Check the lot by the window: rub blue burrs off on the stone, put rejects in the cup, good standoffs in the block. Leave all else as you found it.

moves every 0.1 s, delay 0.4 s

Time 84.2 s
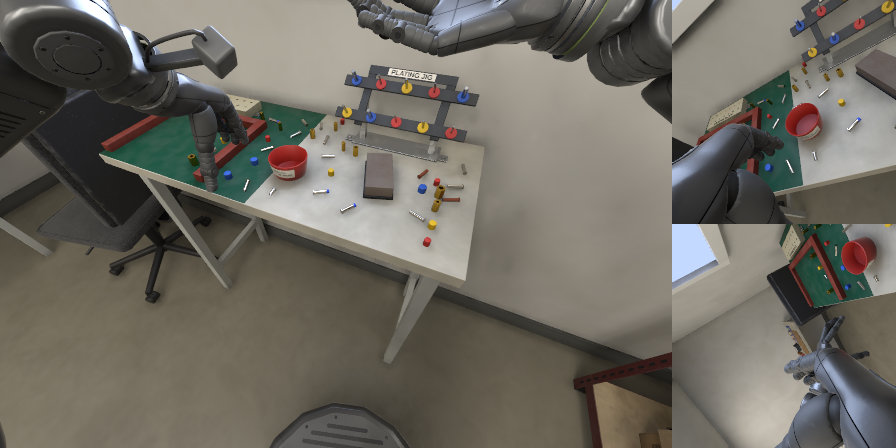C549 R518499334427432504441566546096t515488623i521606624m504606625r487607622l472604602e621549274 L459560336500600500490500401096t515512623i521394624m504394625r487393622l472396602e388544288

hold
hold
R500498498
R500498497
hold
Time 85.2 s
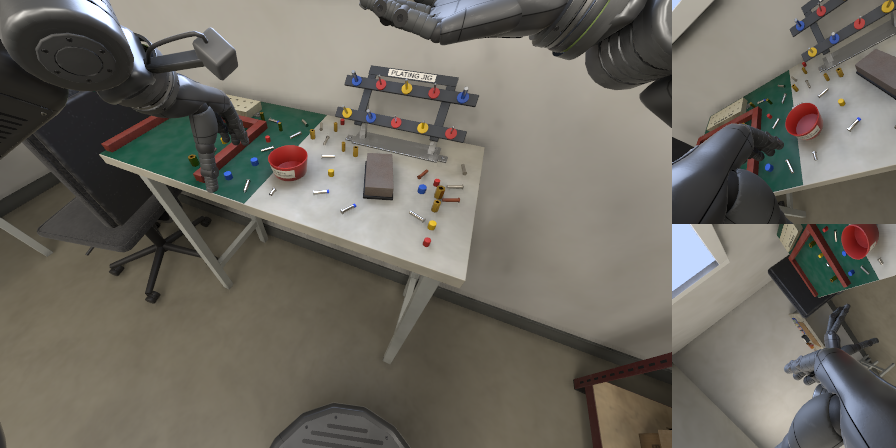C549 R519497335431428508437565542096t515488623i521606624m504606625r487607622l472604602e621550274 L459560336500600500490500401096t515512623i521394624m504394625r487393622l472396602e388544288

R505490501497501506500
R507486502495502509500
R510483504492502513500
R513481505490503516500
R517479507488504519500
R521478509487504521500
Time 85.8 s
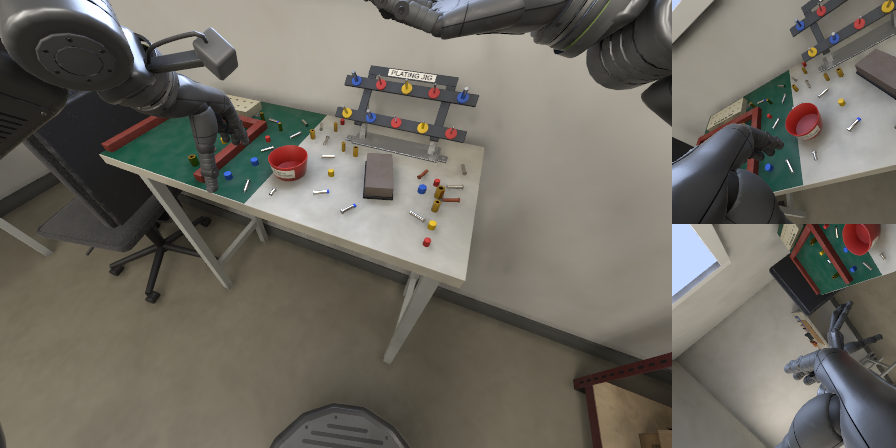C549 R520496335433426510436564542096t515488623i521606624m504606625r487607622l472604602e621550274 L459560336500600500490500401096t515512623i521394624m504394625r487393622l472396602e388544288

R526479512484505524500
R530483515482505527500e503498497
R534487517480506529500e502499498
R536494518478506530500
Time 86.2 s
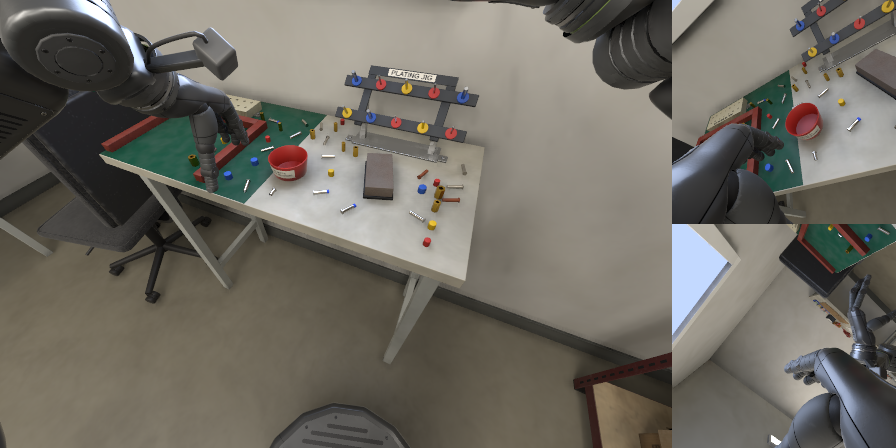C549 R526488339452416524424554536096t515488623i521606624m504606625r487607622l472604602e622549273 L459560336500600500490500401096t515512623i521394624m504394625r487393622l472396602e388544288

R539500518477508531500
R541510517475509532500
R542519516474510533500
R541528513473511533500e503497496
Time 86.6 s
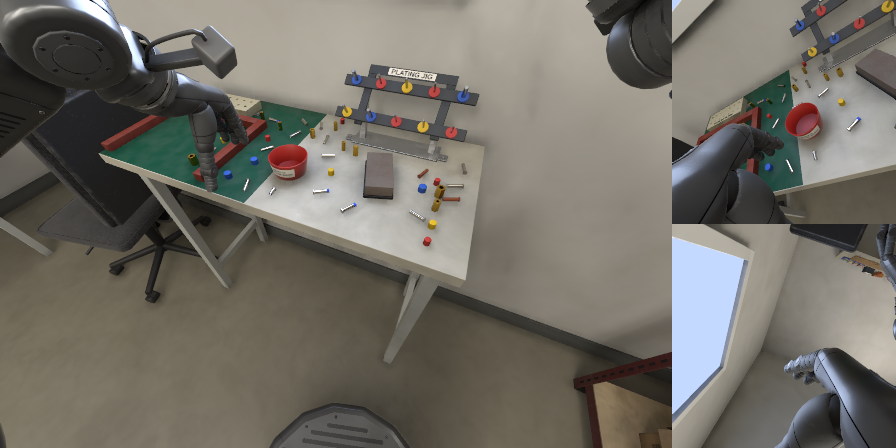C549 R539481346486413548410532531096t515488623i521606624m504606625r487607622l472604602e623547272 L459560336500600500490500401096t515512623i521394624m504394625r487393622l472396602e388544288

R540536509472512532500e503495495
R538542503471513530500e503495495
R534550496470515530500e502497497
R530559490468516531500e502497497
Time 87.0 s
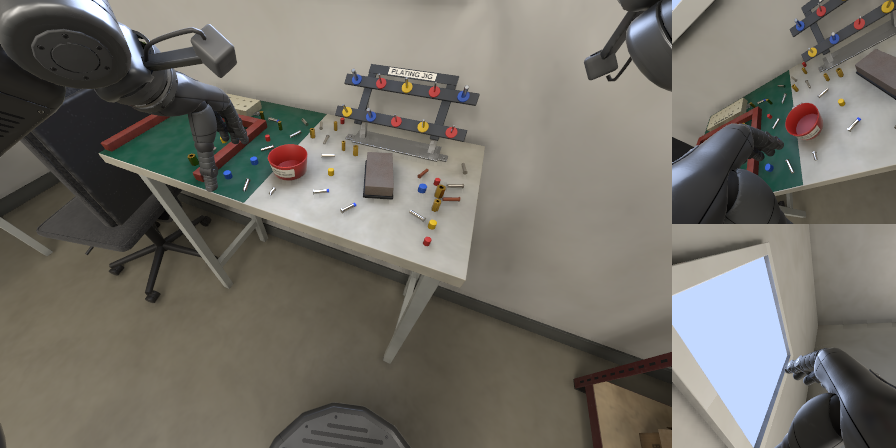C549 R557485355527439574407502536096t515488623i521606624m504606625r487607622l472604602e624546270 L459560336500600500490500401096t515512623i521394624m504394625r487393622l472396602e388544288

R523567486467516536500e500495498
R513569486468516540500e500494499
R501562488472515541500e498497503
R494552491477514539500e497498504
